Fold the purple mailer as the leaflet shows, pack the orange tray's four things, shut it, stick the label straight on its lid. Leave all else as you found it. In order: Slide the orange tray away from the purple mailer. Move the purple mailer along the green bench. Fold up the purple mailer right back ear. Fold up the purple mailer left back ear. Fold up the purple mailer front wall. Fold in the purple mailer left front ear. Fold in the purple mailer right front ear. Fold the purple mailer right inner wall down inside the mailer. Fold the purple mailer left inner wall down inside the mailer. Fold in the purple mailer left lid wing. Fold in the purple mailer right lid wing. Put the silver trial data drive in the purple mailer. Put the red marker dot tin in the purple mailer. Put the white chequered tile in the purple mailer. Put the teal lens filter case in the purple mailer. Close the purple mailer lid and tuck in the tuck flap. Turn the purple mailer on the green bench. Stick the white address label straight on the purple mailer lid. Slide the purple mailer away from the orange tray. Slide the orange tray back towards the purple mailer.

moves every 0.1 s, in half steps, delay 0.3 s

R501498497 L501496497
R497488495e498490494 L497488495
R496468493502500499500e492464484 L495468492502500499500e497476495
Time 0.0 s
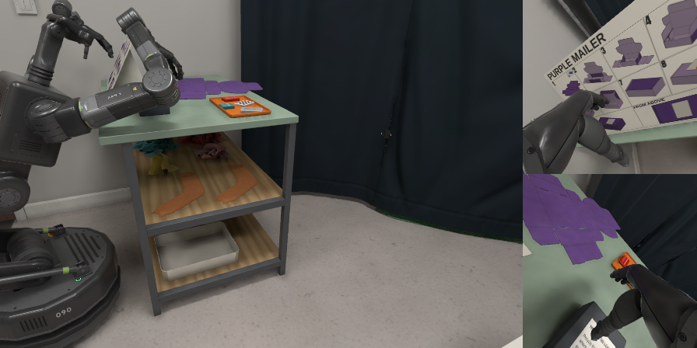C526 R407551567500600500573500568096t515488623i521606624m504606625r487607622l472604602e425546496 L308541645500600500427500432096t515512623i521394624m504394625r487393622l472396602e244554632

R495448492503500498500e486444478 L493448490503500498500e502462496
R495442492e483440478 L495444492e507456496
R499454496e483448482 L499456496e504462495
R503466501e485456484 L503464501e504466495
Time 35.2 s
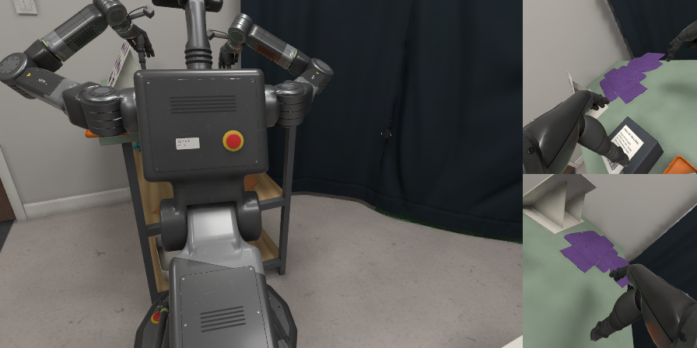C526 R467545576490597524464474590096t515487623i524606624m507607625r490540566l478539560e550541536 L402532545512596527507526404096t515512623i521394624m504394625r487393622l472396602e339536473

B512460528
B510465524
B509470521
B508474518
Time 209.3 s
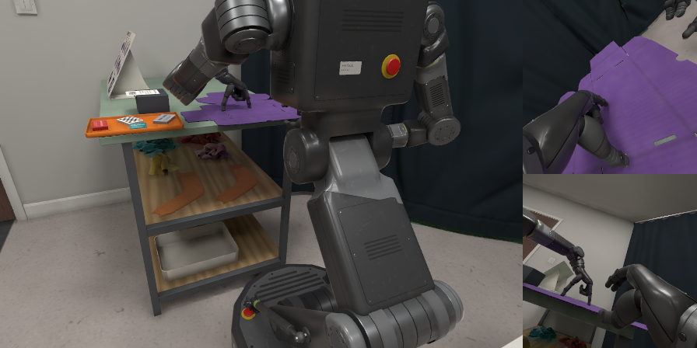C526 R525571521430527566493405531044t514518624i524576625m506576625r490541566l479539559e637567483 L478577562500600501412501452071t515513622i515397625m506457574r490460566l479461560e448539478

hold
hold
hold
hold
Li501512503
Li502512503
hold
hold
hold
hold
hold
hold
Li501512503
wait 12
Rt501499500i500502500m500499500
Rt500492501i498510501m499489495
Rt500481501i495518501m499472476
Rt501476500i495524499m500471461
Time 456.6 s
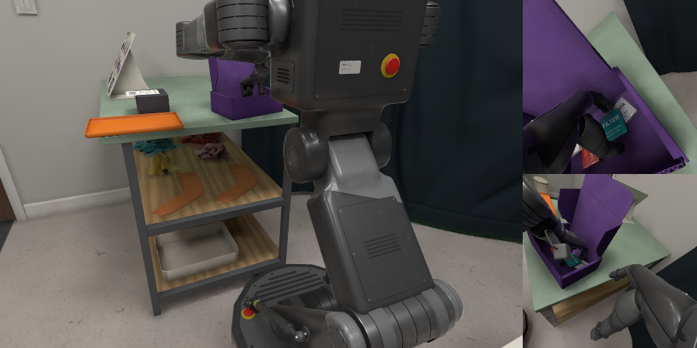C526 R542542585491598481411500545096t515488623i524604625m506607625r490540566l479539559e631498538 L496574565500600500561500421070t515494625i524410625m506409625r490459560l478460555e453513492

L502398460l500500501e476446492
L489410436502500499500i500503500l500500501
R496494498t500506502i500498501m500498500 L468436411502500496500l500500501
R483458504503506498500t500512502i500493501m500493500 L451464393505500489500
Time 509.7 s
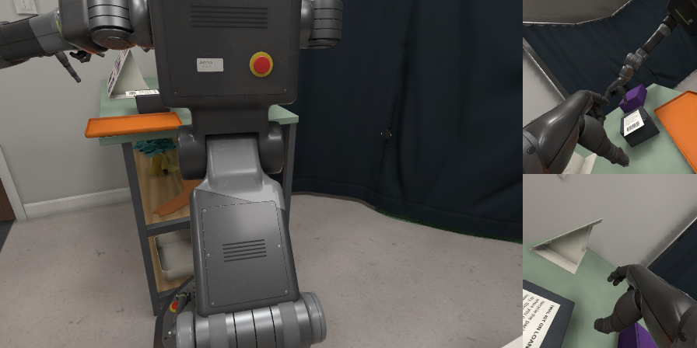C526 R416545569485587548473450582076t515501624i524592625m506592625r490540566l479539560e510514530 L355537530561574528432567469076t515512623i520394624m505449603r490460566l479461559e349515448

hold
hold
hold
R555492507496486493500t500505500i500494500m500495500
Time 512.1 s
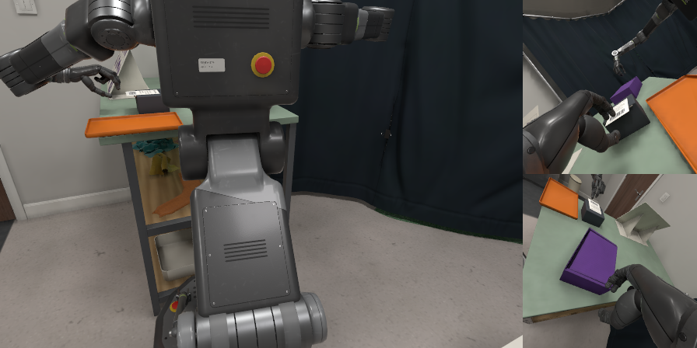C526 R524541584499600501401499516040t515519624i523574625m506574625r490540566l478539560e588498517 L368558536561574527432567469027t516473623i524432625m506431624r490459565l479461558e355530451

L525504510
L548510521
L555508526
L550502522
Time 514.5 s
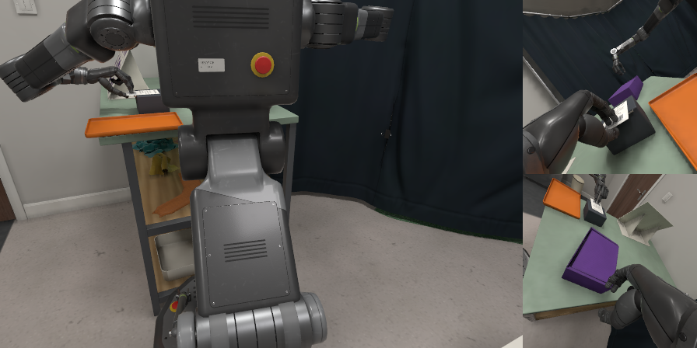C526 R524541584500600500401500516040t515519624i523574625m506574625r490540566l478539560e588498517 L380560542561574527432567469009t515467625i524444625m506443626r490459566l479461560e357533452

L502496499r500500497l500500497
L504476499
L508450502t500493498l500499499e488478493
L515436505t501494499i499505498m500502500r500499499l500499499
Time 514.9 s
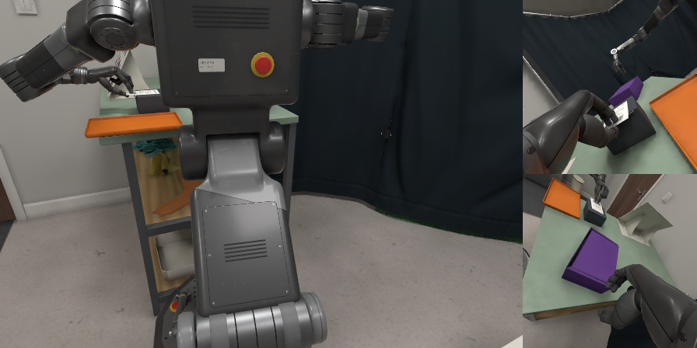C526 R524541584500600500401500516040t515519624i523574625m506574625r490540566l478539560e588498517 L380560542561574527433567469006t515466624i524446626m506444625r490459564l479461558e357533453

L518432505t501495499i499505498m500502499r499499498l500499499
L518432505t501494499i499505498m500503499l500500498
L516434506t501493498i498506498m500504498r500499498l500500498
L515434505t501492497m500505498r500499498
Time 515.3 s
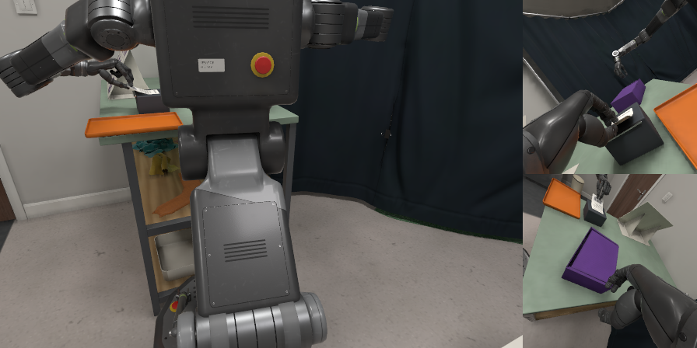C526 R524541584500600500401500516040t515519624i523574625m506574625r490540566l478539560e588498517 L382552542561574527432567469000t515461623i524449625m506446624r490459561l479460556e355530452

L520438506500496500500t501491497i498507498r500499498l501499499
L550458515498482501500t501489496i498508497m499505498l500499499e489484483
L584480526497470502500t501488496m499505498r500500498l500499498e489490472
L602490528497462502500i498508497m499506498r500499498
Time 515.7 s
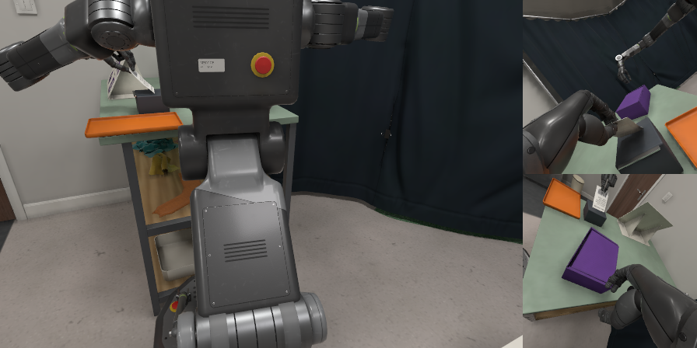C526 R524541584500600500401500516040t515519624i523574625m506574625r490540566l478539560e588498517 L385538544561574527432567469000t515460623i523450625m506447624r490458559l478460553e354526452

L605492529497460502500
L597492527498464501500t502487495i498509496m500506497
L591490526498466501500
L576492522499470503500e495452525
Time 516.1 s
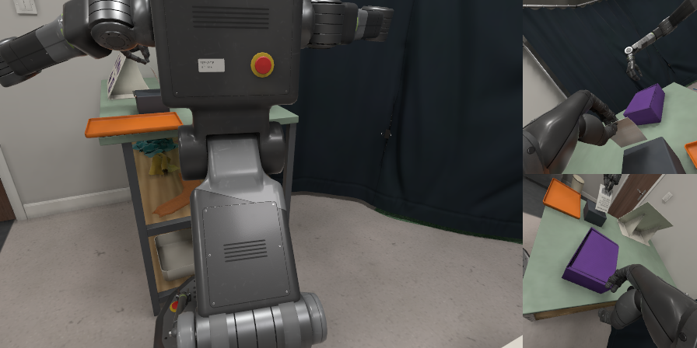C526 R524541584500600500401500516040t515519624i523574625m506574625r490540566l478539560e588498517 L400532549554576536438565455000t515460623i523451625m506448624r490457557l478458552e351524448

L560492515501478502500e496446527
L547494510500482500500e500458526
L544496509500484500500e505474530
L544496509498486501500e512500533
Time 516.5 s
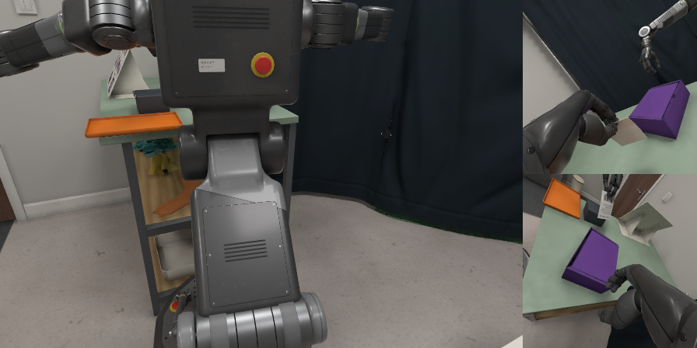C526 R525541584500600500401500516040t515519624i523574625m506574625r490540566l478539560e588498517 L418531556542578546450562440000t515460623i524451625m506448624r490457556l478458551e351518451

L552496514498482501500e524534544
L566498521498474501500
L577498526498470501500i497508497m499507496
L589496530497464502500
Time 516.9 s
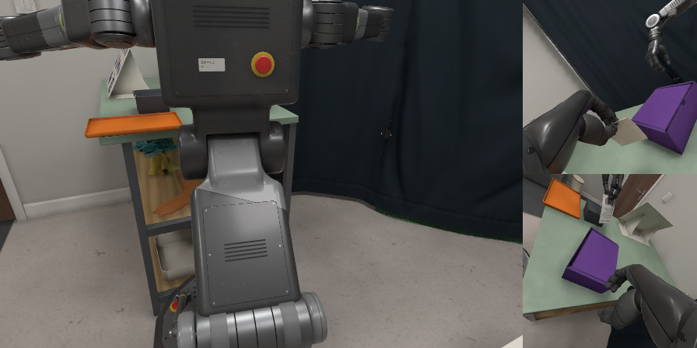C526 R525541584500600500401500516040t515519624i523574625m506574625r490540566l478539560e587498517 L428530558536579550457561434000t515461623i524451625m506448624r490457556l478458551e352512457

L597498532497460502500
L603500533497460502500e621542607
L606500533498460504500e632524602
L605502532496460505500e644510592
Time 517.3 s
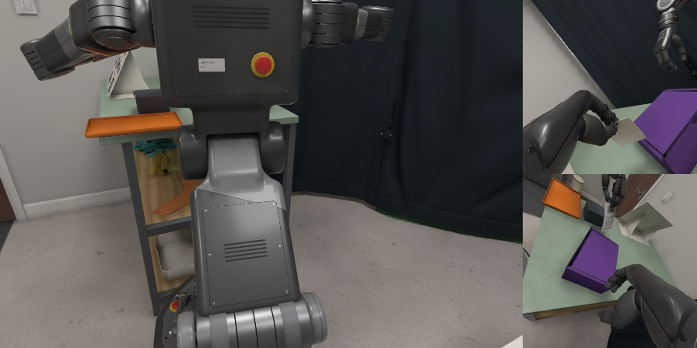C526 R525541584500600500401500516040t515519624i523574625m506574625r490540566l478539560e588498517 L444531564524580554471559425000t515461623i524451625m506448624r490457556l478458551e364526473

L604502530496462505500e647500578
L604504530498474504500e634492558
L595504528e610490540
L556500516e563492519
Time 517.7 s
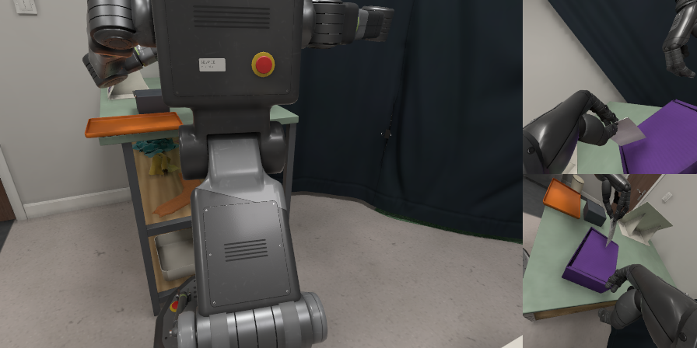C526 R525541584500600500401500516040t515519624i523574625m506574625r490540566l478539560e588498517 L465531572507582557493557418000t515461623i524451625m506449624r490457556l478458551e391532494

L518500505500500500500e523496506
L497498499
hold
hold
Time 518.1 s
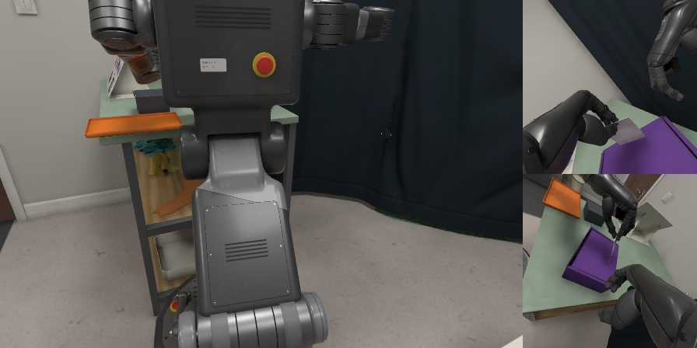C526 R525541584500600500401500516040t515519624i523574625m506574625r490540566l478539560e588498517 L484532578499583556501556417000t515461623i524451625m506449624r490457556l478458551e413530503

hold
Lt502487496i497509496
hold
L496498498
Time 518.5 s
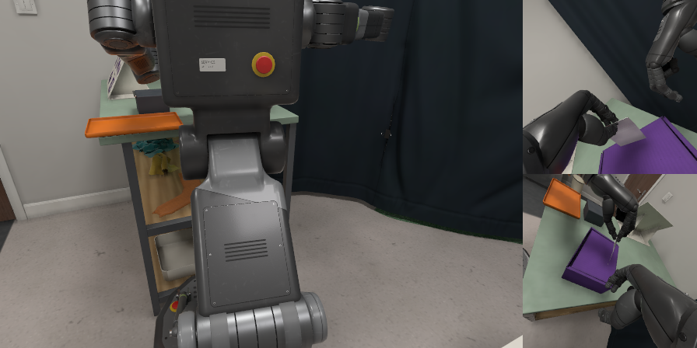C526 R525541584500600500401500516040t515519624i523574625m506574625r490540566l478539560e587498517 L483532578499583556502556417000t515461623i524451625m506449624r490457556l478458551e413531503

hold
hold
hold
L497498507500494493500
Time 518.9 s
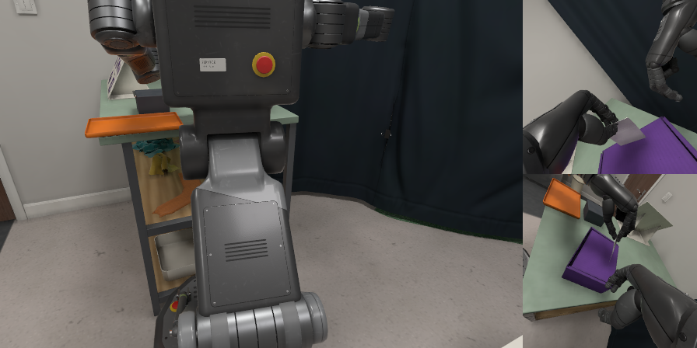C526 R525541584500600500401500516040t515519624i523574625m506574625r490540566l478539560e588498517 L484532578499583556501556417000t515461624i524451625m506449624r490457556l478458551e413531503

L497496517500490486500
L497496521501488483500
L496500519502490484500
L498508511501494490500
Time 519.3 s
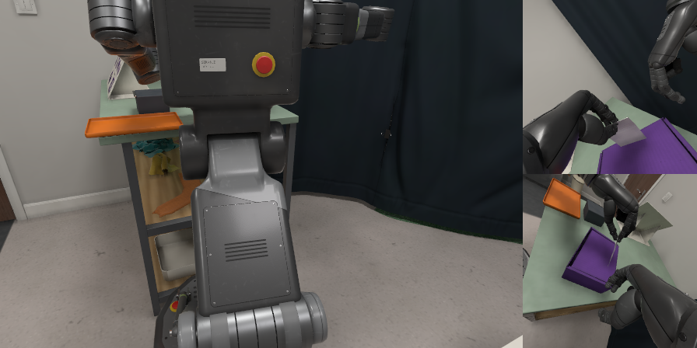C526 R525541584500600500401500516040t515519624i523574625m506574625r490540566l478539560e588498517 L483532579501583556506556417000t515461624i524451625m506449624r490457556l478458551e414531503

R491498497 L497516499
R452504500 L499520477504500499500
R410512504 L500522460507500500500
R387516507 L498528453507500500500e487526484
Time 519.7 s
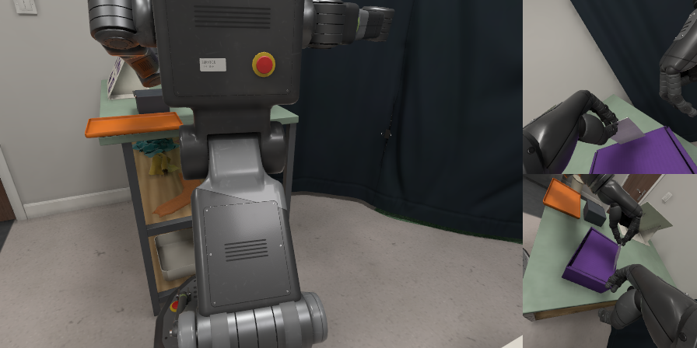C526 R525541584500600500401500516040t515519624i523574625m506574625r490540566l478539560e588498517 L483533583505583556515555418000t515461624i524451625m506449624r490457556l478458551e416533503

R387516507 L499536458506500501500e487526484
R389516506 L499542465506500501500e490528481
R392520504 L502544470506500498500e493532478
R411542503 L500548478507500500500e493530478
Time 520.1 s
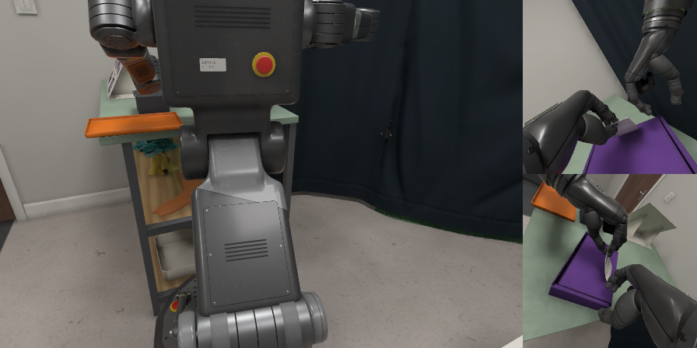C526 R506544586500600500401500516040t515519624i523574625m506574625r490540566l478539560e579499523 L483539575505580560515558420000t515461624i524451625m506449624r490457556l478458551e414538500

R439564502 L499548484506500501500e495526482
R469552501 L499530491
R490528499 Lt503487496m500508496
R499512498
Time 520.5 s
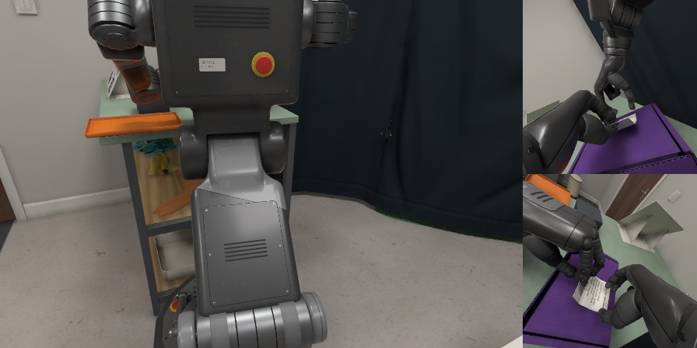C526 R486552587500600499401500516040t515519624i523574625m506574625r490540566l478539560e565501530 L483549570504577563515562423000t515461624i524451625m506449624r490457556l478458551e412544495

R499514496
hold
R501514497499498498500i501500500m500501501
hold
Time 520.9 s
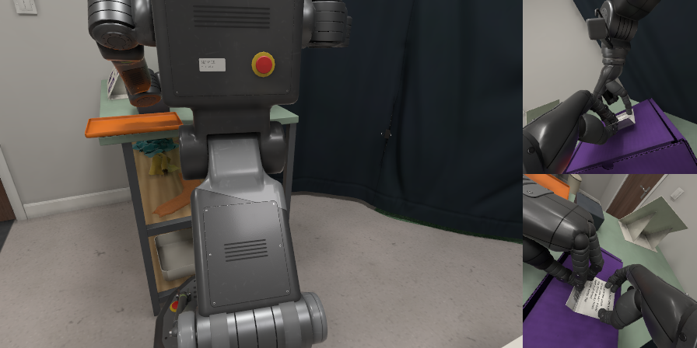C526 R483557587499600500401499516040t515519624i523574625m506574624r490540566l478539560e561505531 L483552569504577564515562423000t515461624i524452625m507449624r490457556l478458551e411546494

Rt500501501
Ri500501501m500502502
Rm500503502
Rt499502500
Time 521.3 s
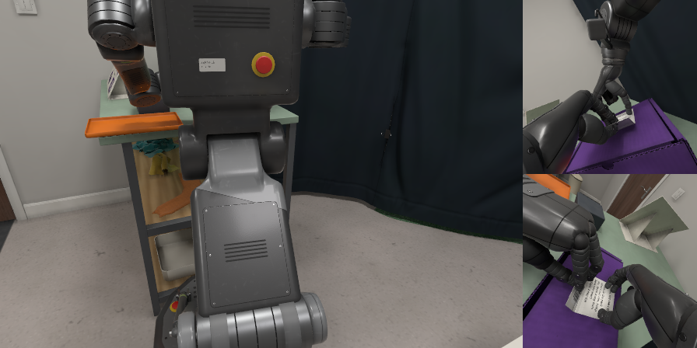C526 R483557588500600500401500515040t515518624i524574625m506573624r490540566l478539560e561505531 L483552570504577564515562423000t515461624i524452625m507449624r490457556l478458551e411546494

Ri500501500 L498496501
Rm500504501
L498498501
hold
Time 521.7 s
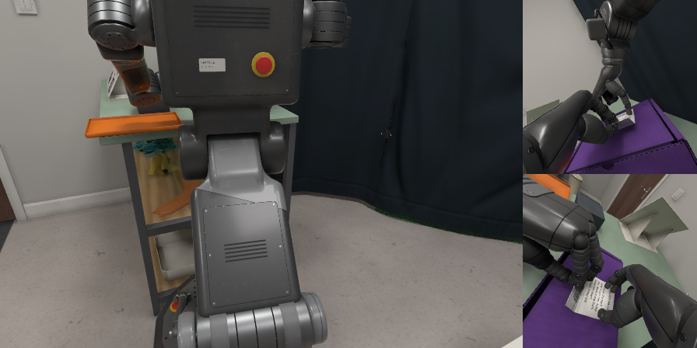C526 R483557587500600501401500515040t515519625i524574626m506573625r490540566l478539560e561505531 L483552569504577564515562423000t515461624i524452625m507449624r490457556l478458551e411546494

hold
L497494507t502493498i499504499m499504498
Rm501504502 L498490511t500499500i500500501m500501500
L496488512t500501500i500499500m500499500
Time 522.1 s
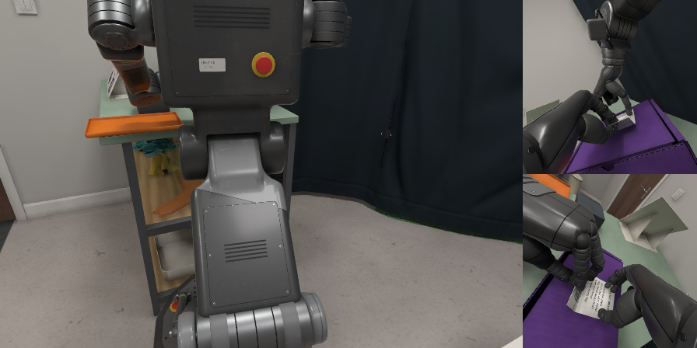C526 R483557587500600501401500515040t515519625i524574626m506574625r490540566l478539560e561505531 L483552570504577564515562423000t515461624i524452625m507449624r490457556l478458551e411546494

L496490512t500502500i500499500m500498500
Rm501505502 L496492508t500502499i501495501m500498499
Rt499502499 L496496501t500501500i500497500m500497500
L497496485t500507500i501486500m500491501r500502503l501502502
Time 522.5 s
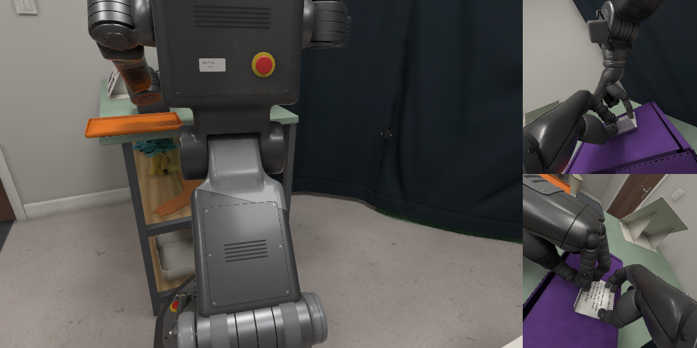C526 R483557588500600501401500515040t515519625i524574626m506574625r490540566l478539560e561505531 L483550572505577564515562423000t515463625i524451625m507448624r490457556l478458551e412545495

Rt498502499i499500499 L497498471t500514499i500478497m500485501r500501503l501502503
Rm500506502 L498498461t499516499i500481499r500502506l501502505
L498498461t499512499i500489500m499492501l500501504e493506493
Rt499501500 L499498462t500501500e494504494
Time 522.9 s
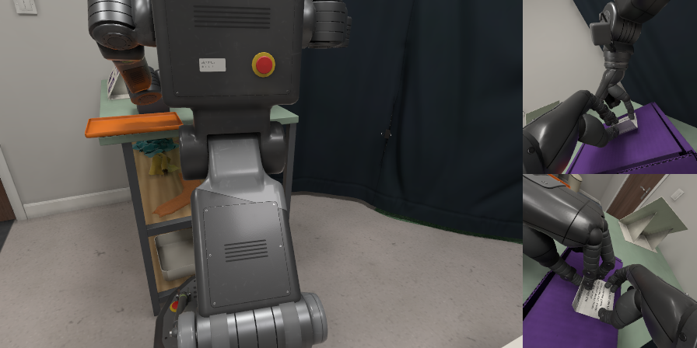C526 R483557588499600501401499515039t515520624i524574625m507573625r490540566l478539560e561505531 L483549571504577564515562423010t516468625i524445626m507442624r490458558l478460552e411545495

Ri501500501 L499496465t500496501r500500502l500500502e497506495
Rt499500501 L499498477t500495501i500501500r500500502e499506496
Rm500507503 Lr500500502l501500502e500502500
Rm500507502 Lt500498500r500500502
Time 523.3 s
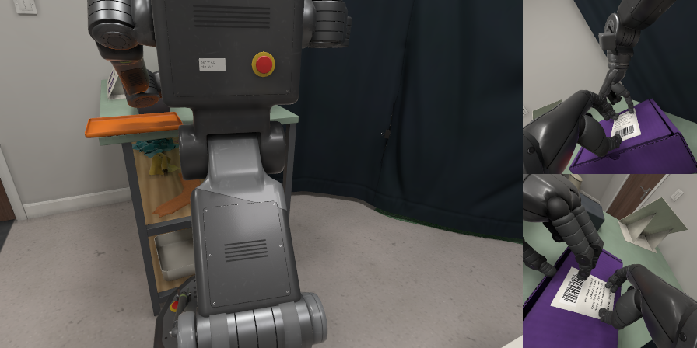C526 R483557588499600501401499515039t515520624i523574625m506573625r490540566l478539560e561505531 L483549562504577564515562423035t515480624i524430625m506431625r490459563l478461557e410547493

hold
Rt500499500 L492494498t500502500i500497500m500497500r500501501l500500501
Rt500498500 L453474487t500508500i500492500m500491500
R500514493m500507502 L413452476t500513500i500486500m500486500e420482483
R500514478 L387444467494508502500t500517500i500483500m500483500e389468473
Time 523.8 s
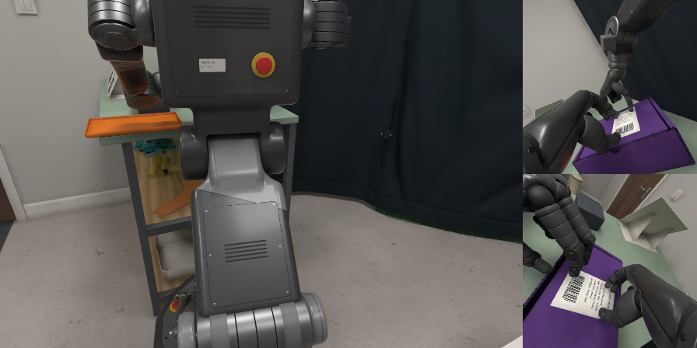C526 R483557587500600501401499515038t515521624i524575626m506574625r490540566l478539560e561505531 L483549561504577564515562423030t515476625i524431625m506431626r490459565l479461559e410547493

R500514460t500497500 L384450462489516505500e375458460
R502512448 L384462454487520509500e372454443
R504512447t502498501m501504502 L385468449487520509500e371448424
R504512447m501502502 L386474446486520507500e374438406
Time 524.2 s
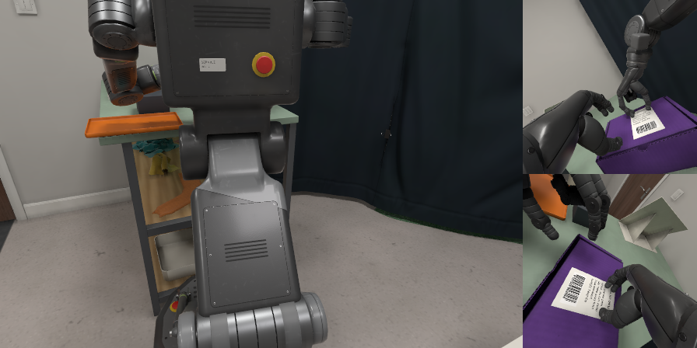C526 R483557587499600501401499516040t513520624i524574626m506575625r490540566l478539560e562505531 L468541556505578562513561422056t515488625i524417625m506417626r490460566l479461560e395544489

R504510447t501503500i500498499m501499500l500500499 L387478445486520507500e381428389
R504510447t501509499i499496499m501495499r500500498l501500498e524492489 L388480447486522507500
R504510452t501510498i499496499m501494498r500500497l501500497e521492491 L387480448486522507500
R504508469t502507499m500496499 L386480446484520508500
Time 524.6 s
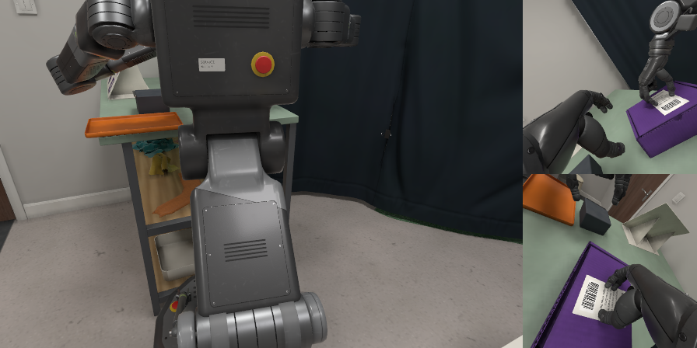C526 R483557577499600502401499516044t514518625i524574626m505579626r490540566l478539560e569504528 L443535546509584553498554416069t515495625i524411625m506411626r490460566l479461560e367533473

R503502486t502501500i500500501r500500497l500500497 L386480446484520508500
R503482493t502497501i500502501m500500501r500500497 L387480448484520505500
R504462492501504502500t501500500i500498500m500499500l500501498 L386480446484520505500
R511458476513522513500t501507499i500494499m500496500r500501498 L387480445486520507500
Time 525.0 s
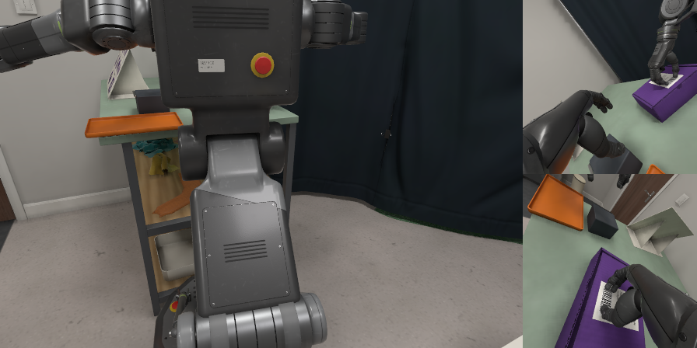C526 R483558569500600501401500515030t514527623i523570624m506573624r490540564l479539557e573502526 L416531532511591541479542412070t515495625i524411625m506411626r490460566l479461560e346510436

R518468455523540523500t501514496i500490498m500493498r500501498l500501498 L390478445486520507500
R523482444523544528500t500501501i501498501m500497501r500500505l500499505 L405480450487518506500
R520490446520538527500t499502502i501495501m500494501 L417482457489518505500
R517498453519536526500t499495503i500499501m500491502e550542453 L423488462489516505500
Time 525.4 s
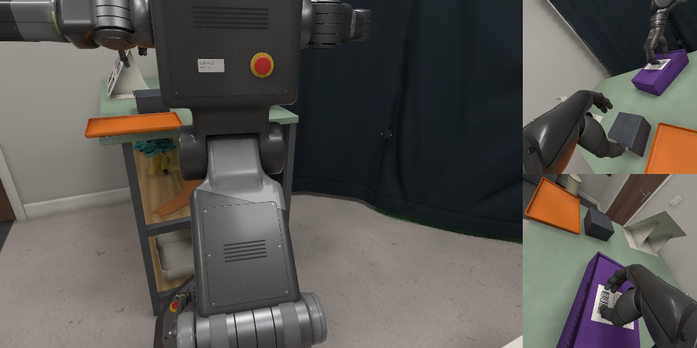C526 R484552567497600504402496522028t515527623i523569625m506572624r490540561l479540555e577500524 L394527522512594531466533412070t515495625i524411625m506411626r490460566l479461560e346499417

R517504457519536526500t500501501i500495500m500493500e542570451 L421488463487516506500
R521510460521538525500t500503500i500496500m500495500e535582451 L418488463488516508500
R525518462521540525500t500506499m500499499 L437488470492512505500
R524520463524542525500t501512496i499495498m500496498r500500497l500500497 L470494484
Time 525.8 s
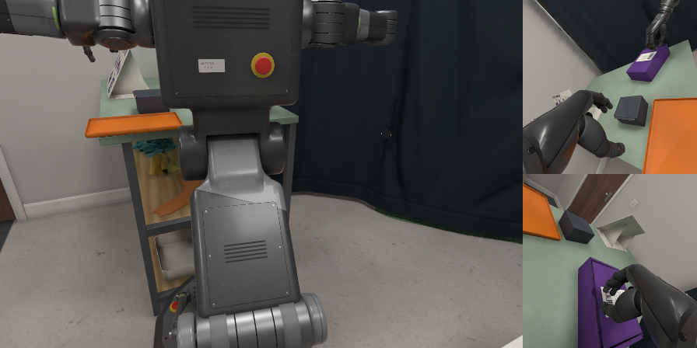C526 R487549556482595524416473546016t515532624i524562625m506564625r490540565l479539559e592503513 L375524512511597522454524414070t515495625i524411625m506411626r490460566l479461560e348493406

R524526463525544527500t500501500i500499500m500499500r499500500l501500500
R519536471526546528500t500504499i499497499m500497499r500500499l500500499
R514548481524546530500t501507498i499495499m500495499r500501498l500501498
R504564499522540526500t500497501i500501500m500501501r500500501l500500501
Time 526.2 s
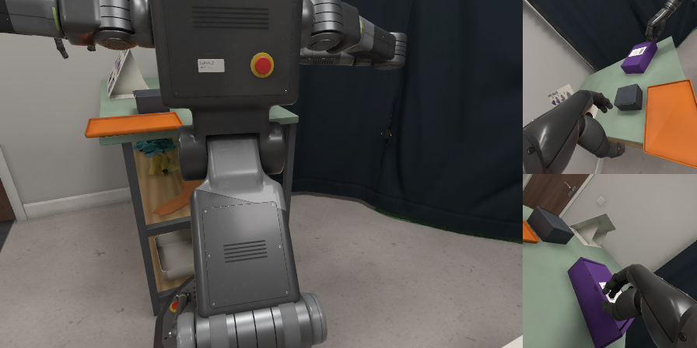C526 R491552548475586544438451561006t515537623i524558625m506559624r490540565l479539559e598519503 L362522506510598516447518417070t515495625i524411625m506411626r490460566l479461560e349493405

R493576519518532520500i501503501e449586484
R490560518511520510500r500500502l500500502e458554494
Rr500500501l500500501
hold
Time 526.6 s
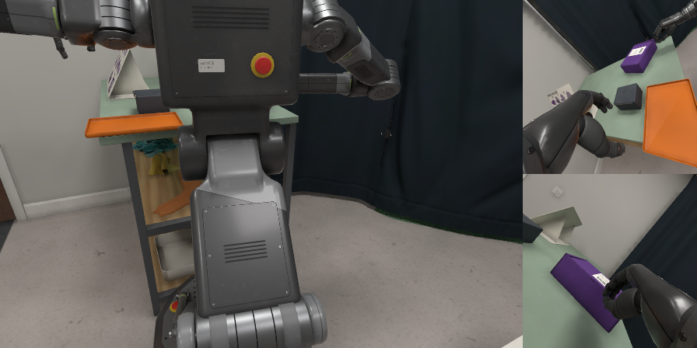C526 R494561544475571566471430565000t516543622i523555624m506555624r490541563l478540557e593539496 L362522506509598515447518417070t515495625i524411625m506411626r490460566l479461560e349493405

hold
hold
hold
R502502503 L502498503
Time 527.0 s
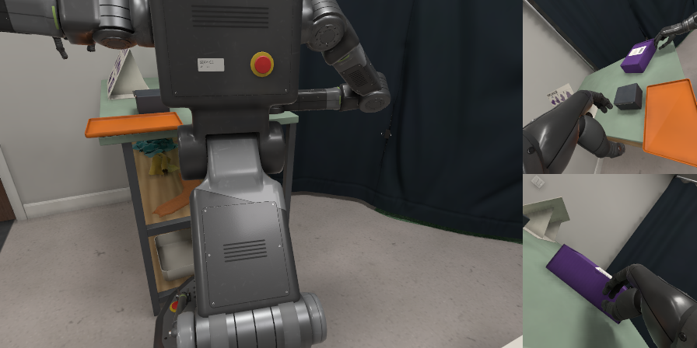C526 R493568547478567571480425564008t515536624i524558625m506559625r490540566l478539560e588546496 L362522506509598515447518417070t515495625i524411625m506411626r490460566l479461560e349492405

R502502506 L505498504
R502502506
hold
hold
R499498503
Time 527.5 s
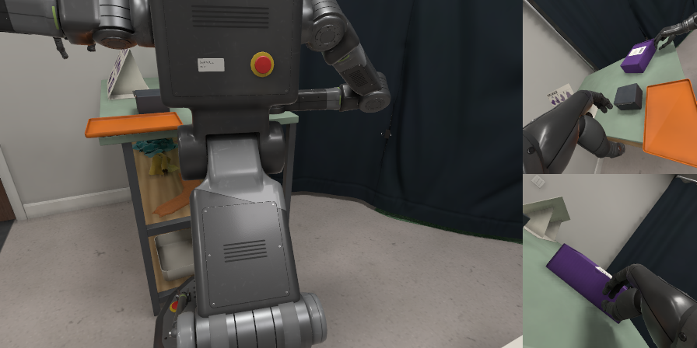C526 R493568547478567571480426564008t515536624i524558625m506559625r490540566l478539560e588546496 L362522506509598515447518417070t515495625i524411625m506411626r490460566l479461560e349492405

R485498517
R473500532 L501500502
R475500538
R484500534
R488498539
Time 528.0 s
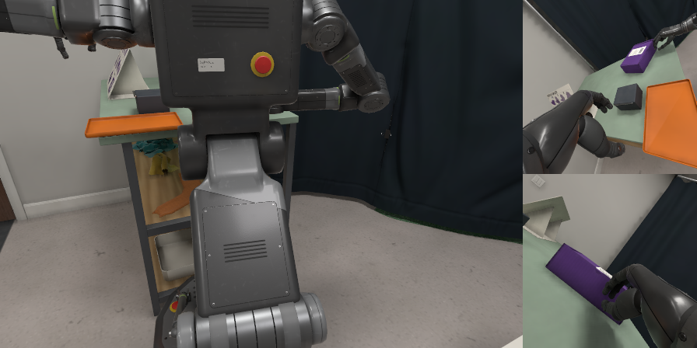C526 R490568550478567571480426564008t515536624i524558625m506559625r490540566l478539560e585548498 L362522506509598515447518417070t515495625i524411625m506411626r490460566l479461560e349492405

R486500545
R481498551e476498525
R479498555e474496529
R478500558e471496529
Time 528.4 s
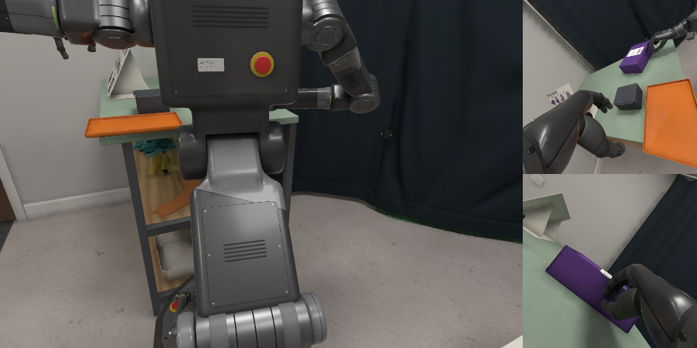C526 R487569557478567571480426564007t515536624i524558625m506558625r490540566l478539560e582548500 L362522506509598515447518417070t515495625i524411625m506411626r490460566l479461560e349492405

R477500556e470498524
R477498556e468498524
R477498556e468498524
R477498556e467498522
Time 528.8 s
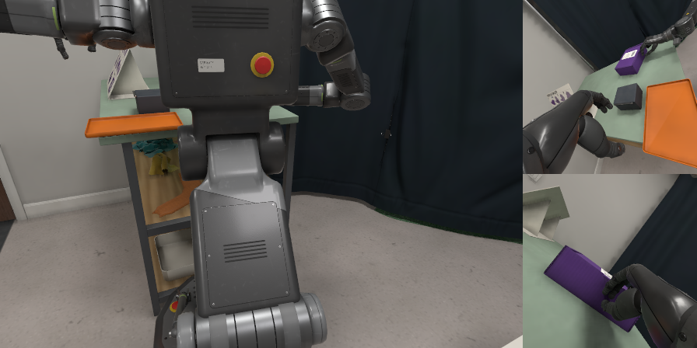C526 R482569569478567571480426564007t515536624i524558625m506558625r490540566l478539560e575548507 L362522506509598515447518417070t515495625i524411625m506411626r490460566l479461560e349493405

R477498556m501501500e465496523
R474498555e462496522
R475500553e462496522
R476498554e459494522
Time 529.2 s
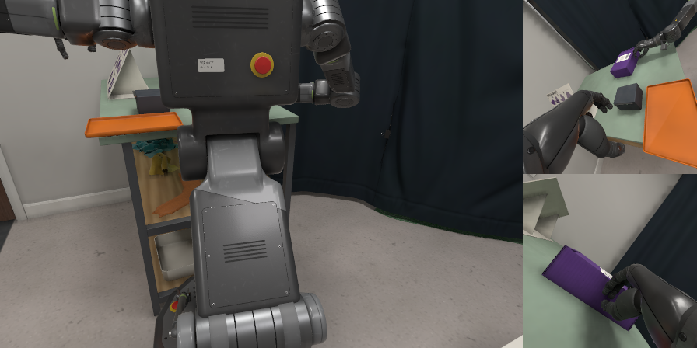C526 R477569580478567571480426564007t515536624i524558625m506558625r490540566l478539560e569547511 L362522506509598515447518417070t515495625i524411625m506411626r490460566l479461560e349493405

R476498554m500501501e458494520
R474498555e455494520
R473500554e454494521
R472498552m499501500e453492519
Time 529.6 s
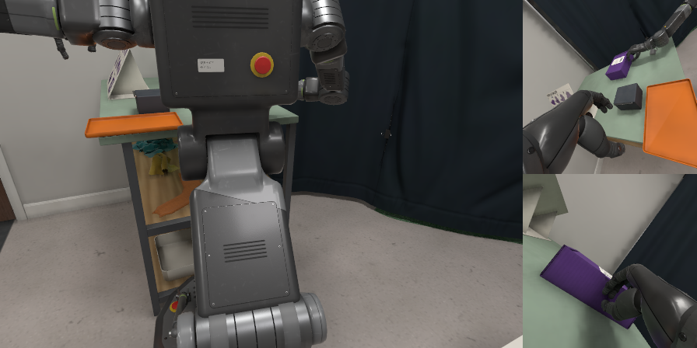C526 R471569592478567571480426564007t515536624i524558625m507558625r490540566l478539560e561546515 L362522506509598515447518417070t515495625i524411625m506411626r490460566l479461560e349493405

R472498552e450490519
R475496550e451488516
R475498545e451490513
R479496538e457490511
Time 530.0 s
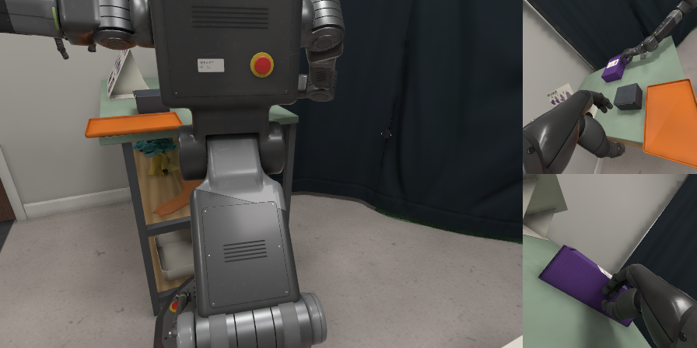C526 R465569603478567571480426564008t515536624i524558625m507558625r490540566l478539560e552545520 L362522506509598515447518417070t515495625i524411625m506411626r490460566l479461560e349493405

R484498530e463492510
R488496525
R490498518m501501501
hold
